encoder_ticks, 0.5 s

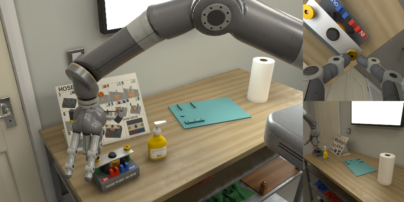R joints -67 58 -22 71 5 64 -118, 452 560 960, 0 0 -100, -80 60 0, 10, tips 0 -18 176, 30 125 157, 0 16 178, -30 125 156. Torso joints 873. Base. Camera -308 716 1535, 80 -38 -46, -44 -90 -1
1282,2711,1803,2851,2101,2780,707,10,0,-18,176,30,125,157,0,16,178,-30,125,156,873,0,0,2048

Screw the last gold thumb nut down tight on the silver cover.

1296,2713,1826,2843,2077,2784,635,11,0,-18,175,30,124,157,0,16,178,-30,125,156,873,0,0,2048
